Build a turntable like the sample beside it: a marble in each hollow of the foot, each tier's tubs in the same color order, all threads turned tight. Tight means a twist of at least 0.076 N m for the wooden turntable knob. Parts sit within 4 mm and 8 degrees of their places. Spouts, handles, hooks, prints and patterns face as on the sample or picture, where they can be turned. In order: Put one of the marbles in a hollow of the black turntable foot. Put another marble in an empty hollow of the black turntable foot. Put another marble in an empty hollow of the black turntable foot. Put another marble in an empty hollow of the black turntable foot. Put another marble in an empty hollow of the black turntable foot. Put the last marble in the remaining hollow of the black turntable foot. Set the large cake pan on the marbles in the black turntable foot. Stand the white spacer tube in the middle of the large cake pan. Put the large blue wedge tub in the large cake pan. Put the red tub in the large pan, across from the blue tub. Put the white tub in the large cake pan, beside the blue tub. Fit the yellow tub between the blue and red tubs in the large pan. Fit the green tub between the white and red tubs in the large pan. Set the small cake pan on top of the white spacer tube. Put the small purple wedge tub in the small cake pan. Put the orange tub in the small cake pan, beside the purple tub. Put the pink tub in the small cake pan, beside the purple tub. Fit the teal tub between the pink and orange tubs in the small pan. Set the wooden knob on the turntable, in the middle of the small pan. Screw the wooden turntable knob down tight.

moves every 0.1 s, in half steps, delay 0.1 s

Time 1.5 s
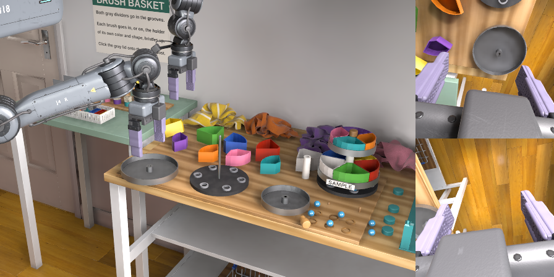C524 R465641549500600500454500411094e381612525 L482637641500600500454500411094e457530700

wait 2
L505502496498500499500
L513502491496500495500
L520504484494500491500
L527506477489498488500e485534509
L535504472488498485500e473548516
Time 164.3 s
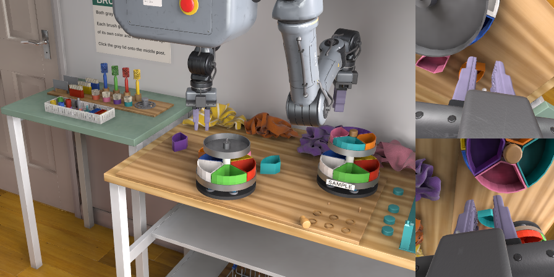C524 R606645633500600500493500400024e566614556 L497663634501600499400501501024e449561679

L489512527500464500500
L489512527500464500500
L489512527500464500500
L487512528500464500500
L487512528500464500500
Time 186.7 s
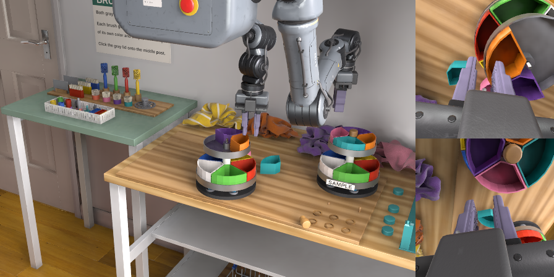C524 R606645633500600500493500400024e566614556 L537655612500600499401500517024e496550661

L541512516500466500500
L535518521500464500500
L524520524500464500500
L514518524500464500500
L504518527502464499500
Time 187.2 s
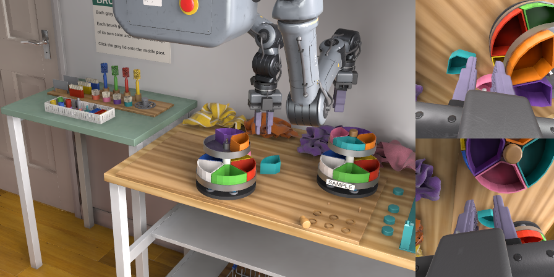C524 R606646633500600500493500400024e566614556 L546659617500600499401500484024e497555659

L500520528502466499500
L496520527500466500500
L493518526500464500500
L489518527500464500500
L489518527500464500500
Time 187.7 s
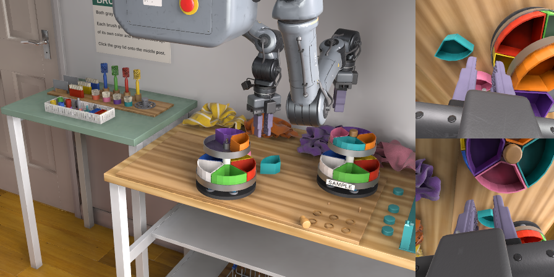C524 R606645633500600500493500400024e566614556 L546664624500600499411500455024e492560661

L486518527500464500500
L484518525500464500500
L484520525500464500500
L483520524500466500500e481514508
L482518525501466502500e479510509
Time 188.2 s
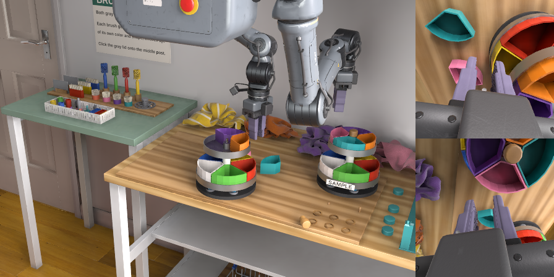C524 R606645633500600500493500400024e566614556 L542669631500600499432500427024e486565663

L480518524500464500500e476514509
L479518522500464500500
L479518522500464500500
L480520524500464500500
L478520523500466500500
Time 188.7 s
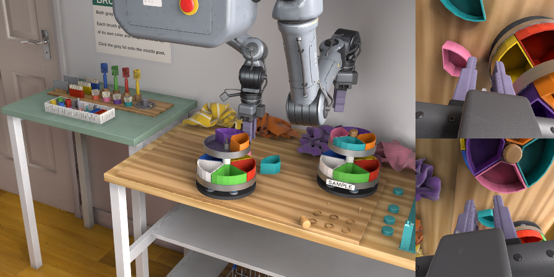C524 R606645633500600500493500400024e566614556 L536675638500600500461500408024e479569666

L479518522500466500500
L479518522500464500500
L479518522500464500500
L478520523500466500500
L481526521500470500500
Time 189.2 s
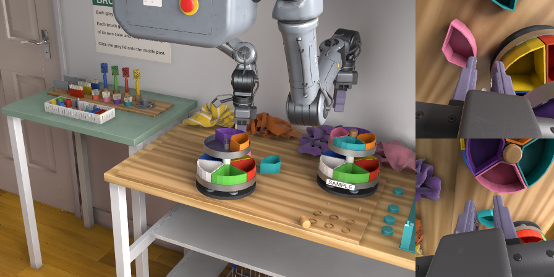C524 R606645633500600500493500400024e566614556 L531680644500600500494500400024e471574667

L486530514500476500500
L492534506500486500500e499512493
L497532505500494500500
L501520502
hold
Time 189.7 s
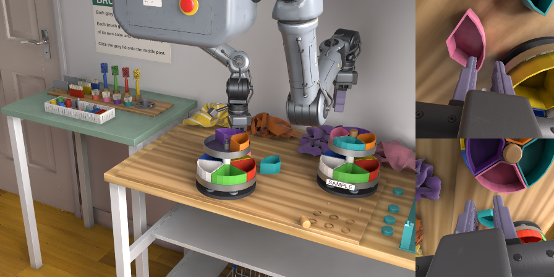C524 R606646633500600500493500400024e566615556 L527688648500600499513499401024e468578666

L500500500
hold
hold
hold
L500508500
L500518500503500500500
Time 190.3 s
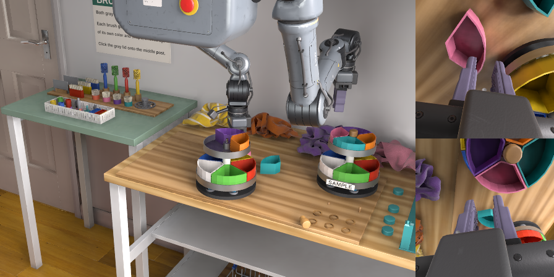C524 R606645633500600500493500400024e566614556 L527689648500600500513499401024e468578665

L502532499
L502540499
L500532500
L498520501
L500510500
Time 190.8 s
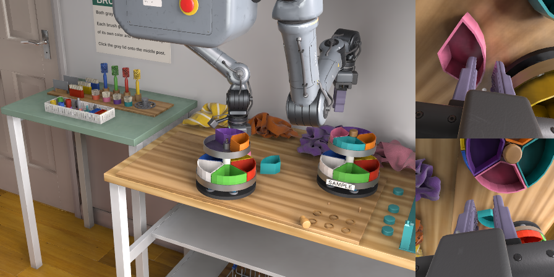C524 R606645633500600500493500400024e566614556 L527698648500600501513501401024e470583661

hold
hold
L498500501500500500476
hold
hold
hold
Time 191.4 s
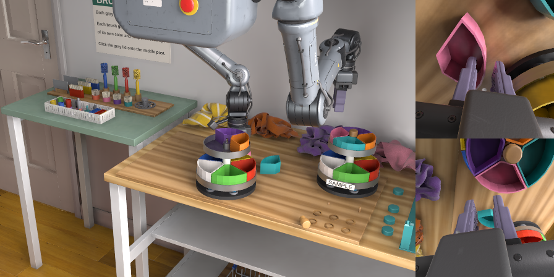C524 R606646633500600500493500400024e566615556 L527698648500600501513501401020e470583661

hold
hold
hold
hold
L500484500
L498470501
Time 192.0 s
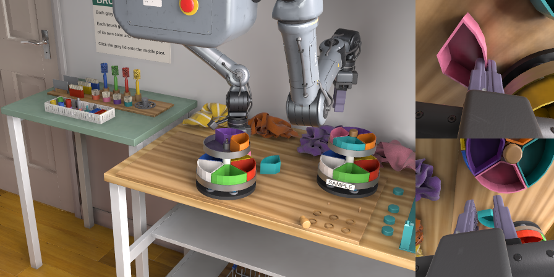C524 R606646633500600500493500400024e566615556 L527698648500600501513501401003e470583661

L492468506500508500500
L482472507500516500500
L470472511500524500500
L463472515500532500500e472466533
L460472517498536501500e472462533
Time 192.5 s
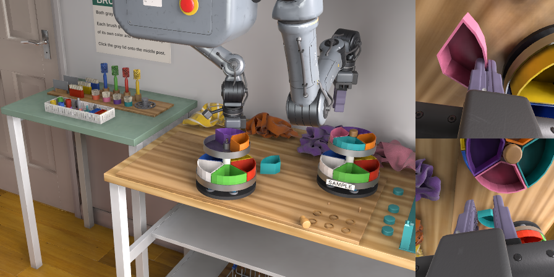C524 R606646633500600500493500400024e566615556 L522689650500600501499501400003e465578667

L460472517498536501500e471466528
L459474515500536500500e467466526
L457474517500536500500
L459472515500536500500
L460472514500534500500
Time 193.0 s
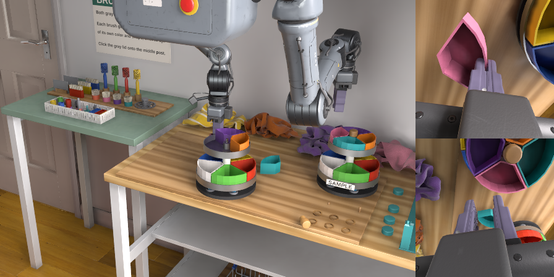C524 R606645633500600500493500400024e566614556 L509681655500600501461501408003e454566676

L463472512500534500500
L465474510498536501500
L468474505498536501500
L471472503500536500500e482466512
L475472497500536500500e486466511
